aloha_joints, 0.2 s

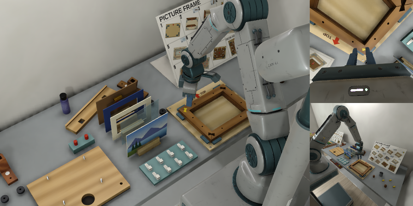R joints 21 39 10 115 -15 27 -41, 505 -96 73, 0 -1 -100, -67 74 -1, 23. Torso joints 515. Base. Camera -302 644 1224, 55 -40 -73, -58 -81 0
[0.360, 0.676, 0.181, 2.014, -0.261, 0.469, -0.722, 0.21, 0.515, 0.000, 0.000, 0.000]

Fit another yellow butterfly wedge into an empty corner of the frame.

[0.456, 0.627, 0.171, 1.990, -0.206, 0.537, -0.720, 0.21, 0.515, 0.000, 0.000, 0.000]
